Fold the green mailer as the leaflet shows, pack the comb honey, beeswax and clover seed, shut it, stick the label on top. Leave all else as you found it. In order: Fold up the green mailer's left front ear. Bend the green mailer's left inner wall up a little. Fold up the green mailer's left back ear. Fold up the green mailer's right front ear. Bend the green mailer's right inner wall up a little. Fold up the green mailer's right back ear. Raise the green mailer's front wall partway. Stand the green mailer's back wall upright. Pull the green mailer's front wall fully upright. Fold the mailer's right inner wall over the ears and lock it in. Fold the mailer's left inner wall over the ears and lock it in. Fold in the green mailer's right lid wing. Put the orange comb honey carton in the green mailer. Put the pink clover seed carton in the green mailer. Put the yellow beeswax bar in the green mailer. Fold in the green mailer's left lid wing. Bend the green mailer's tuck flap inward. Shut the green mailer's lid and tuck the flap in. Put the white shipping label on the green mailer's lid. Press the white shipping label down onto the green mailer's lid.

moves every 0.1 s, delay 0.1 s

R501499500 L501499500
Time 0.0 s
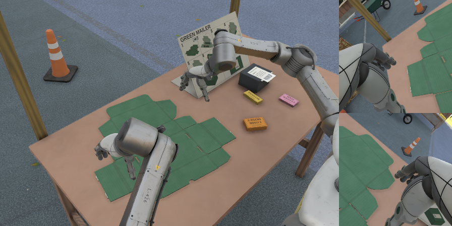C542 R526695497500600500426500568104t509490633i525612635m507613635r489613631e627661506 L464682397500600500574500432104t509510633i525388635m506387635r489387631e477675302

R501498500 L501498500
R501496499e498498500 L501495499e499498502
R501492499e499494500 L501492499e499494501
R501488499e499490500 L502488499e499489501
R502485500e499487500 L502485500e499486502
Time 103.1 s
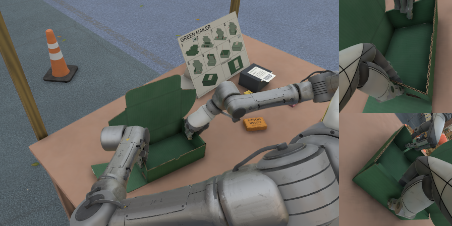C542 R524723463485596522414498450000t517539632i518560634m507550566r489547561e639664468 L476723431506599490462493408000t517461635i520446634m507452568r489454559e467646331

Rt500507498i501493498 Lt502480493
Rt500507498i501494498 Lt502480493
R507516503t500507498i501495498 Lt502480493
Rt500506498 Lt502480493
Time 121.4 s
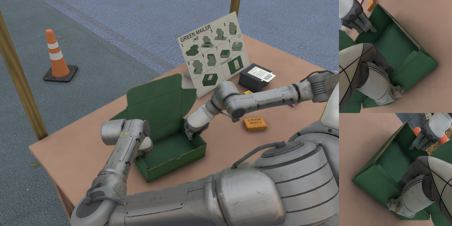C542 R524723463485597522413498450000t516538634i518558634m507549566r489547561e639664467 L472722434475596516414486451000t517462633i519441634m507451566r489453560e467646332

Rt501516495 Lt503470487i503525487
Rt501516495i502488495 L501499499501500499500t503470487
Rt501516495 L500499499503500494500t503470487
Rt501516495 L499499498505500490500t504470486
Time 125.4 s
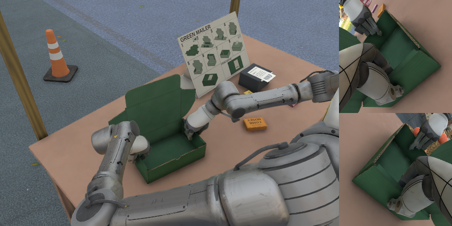C542 R524723463485596522413498450000t516538634i518558634m507550566r489547561e638664467 L472722434487596523413501450000t516462634i518444633m507450567r489453560e467646331

Rt498516495 L499516498t502478492i503515493
Rt498515495 L498518498t502481493i502512495
Rt498515495 Lt501484495i501510497
Rt498515495 Lt501485496i501508497
Rt498515495 Lt501486496i501507497
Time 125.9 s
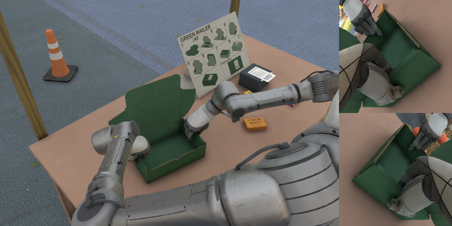C542 R524723463485596522413498450000t517538634i518558634m507550566r489547561e638664467 L472723434487596523413500450000t516463634i518443633m507450566r489453560e467646331

Rt498515495 Lt501486496i501506497
Rt498515495 Lt501486496i501505498
Rt498515495 Lt501487496
Rt498515495 Lt501487497
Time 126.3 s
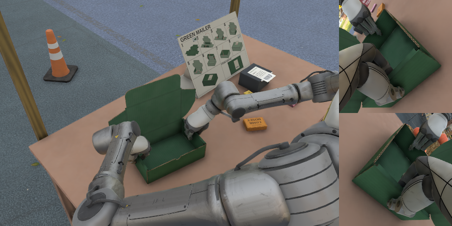C542 R524723463485596522413498450000t517538634i518558634m507550566r489547561e638664468 L472723434487596523413500450001t516464634i518444633m507450565r489453560e467646332

Rt498515495 Lt501487497i500505499
Rt498515495 Lt501487497
Rt498515494 Lt501487496
Rt498515494 L496516496t501488497i501503499
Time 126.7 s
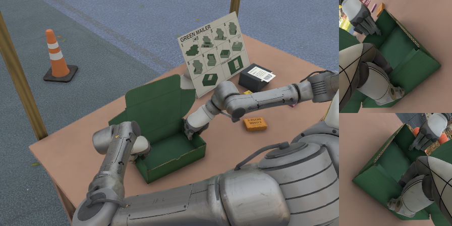C542 R524723463485596522413498450000t517538634i518558634m507550566r489547561e638664468 L472723434486596523413500450001t516465634i518444633m507450565r489453560e467646332

Rt498515495 L494518495t501489497
Rt498515495 L493519494t501489497
Rt497515495 Lt501490497i500502499
Rt497515495 L493519494t501490497
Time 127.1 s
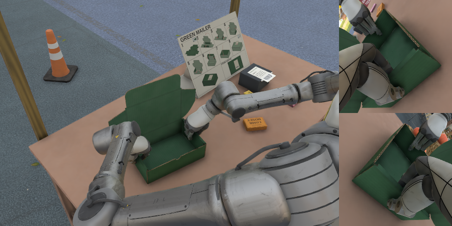C542 R524723463485596522413498450000t517538634i518559634m507550566r489547561e637664467 L472723434486596524413500451002t516465634i519444634m507450565r489453560e467646332

Rt497515495 Lt501490497
Rt497515495 Lt501490497
Rt497515495 Lt501490497
Rt497515495 Lt501490498
Rt497515495 Lt501490498
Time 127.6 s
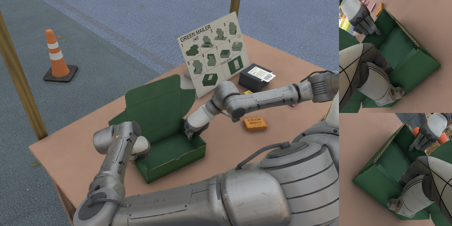C542 R524723463485596522414498450000t517538634i518559634m507550566r489547561e637664467 L472723434486596523413499451002t516465634i518443634m507450565r489453560e467646332

Rt497515495 Lt501490498
Rt497515495 L493518494t501487496i501505498
Rt497515495 L495514495498500500500t502482494i502510496
Rt497515494i503486494 L496510496497500502500t502482494
Rt497515494 L499506497496500504500t502483495
Rt496515495i502487495 L501501498496500504500t501483495
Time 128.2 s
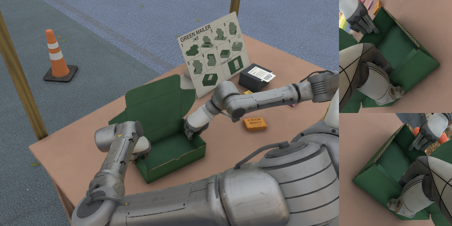C542 R524723463485596522414498450000t517538634i518558634m507550566r489547561e638664468 L471723434482596521413495451000t516463634i519442634m507450565r489453560e467646332

Rt496516495i501488495 L503497499496500504500t501485495
Rt497516495 L504494500497500504500t501485495i501513495
Rt497516494 L503494500498500503500t501485495
Rt497516494 Lt501485495
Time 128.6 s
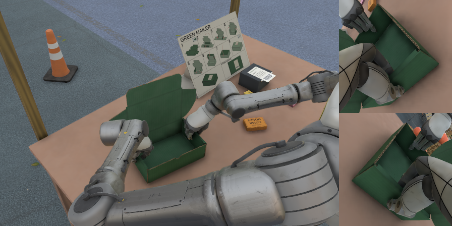C542 R524723463486596522413498450000t516538634i518558634m507549565r489547561e638664467 L472722434476596516414486451000t516462634i518442634m507451567r489453560e466644333

Rt496516494 Lt501487496i502510496
Rt496516495 Lt501485495i502512495
Rt496516495 Lt502479492i503517492
Rt496516495 Lt503470487i505525487
Rt496516495 Lt503470486
Rt496516495 Lt503469486i505526486
Rt496516494 L501500499501500499500t503469486
Rt496516494 L500499499504500495500t503469486
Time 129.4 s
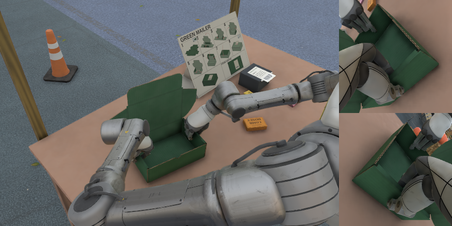C542 R524723463485597522413498450000t516538634i518558634m507549565r489547561e639664467 L472721434476596516414486451000t517462634i518442634m507451567r489453560e466644333

Rt496516494 L499499498506500490500t503469486
Rt496516495 L498499497507500487500t503468486
Rt496516495 L498499497507500486500t503468486
Rt496516495 L498498497508500486500t503468486
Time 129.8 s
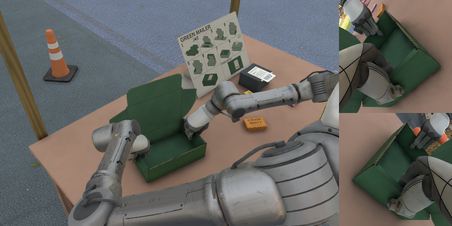C542 R524723463485597522413498450000t516538634i518558634m507549565r489547561e639664467 L472721434489597523413502450000t516462634i519443634m507449567r489453560e466645331

Rt496516494 L497498497508500486500t503468486
Rt496516494 L497498497509500485500t503467485
Rt496516494 L497499498509500485500t503467485
Rt496516495 L497499498508500485500t503467485
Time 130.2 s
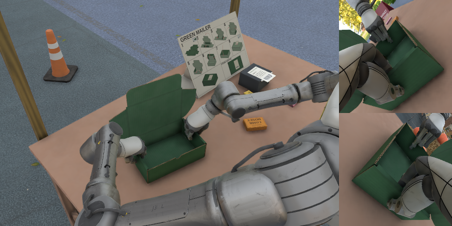C542 R524723463485597522413498450000t516538634i518558634m507549566r489547561e638664467 L471721433507594534416524452001t516463634i519443634m507449568r489453560e469649329

Rt496516495 L497498498508500485500t503468485
Rt496516495 L497498498509500485500t503468485
Rt495516494 L498499498508500487500t503469486
Rt495516494i502487495 L499499499505500492500t503469486
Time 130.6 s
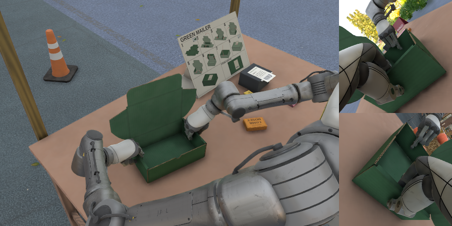C542 R524723463485597522413498450000t516538634i518558634m507549566r489547561e638664467 L471721433524586544422545456000t517462634i519441635m507450569r489453560e473654331

Rt495516494 Lt503469486
Rt495516494 Lt503468487
Rt495516495 L501497499501501497500t503468487
Rt495516495 Lt503468487
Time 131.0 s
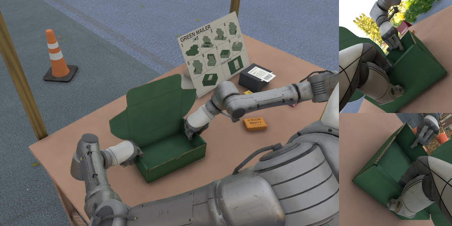C542 R524723463485597522413498450000t516538634i518558634m507549566r489547561e638664467 L471721433526585546424547456000t516463634i519441634m507451568r489453560e474656332

Rt495516495 L500497499t503468486
Rt497510497i502492497 L501497499500501499500t503468486e498497505
R502504500t499502499i500498499m500500501 L502498500498501504500t503468486e494493500
R502502501499500501500t500499500i500501500 L503499500495500509500t503468486
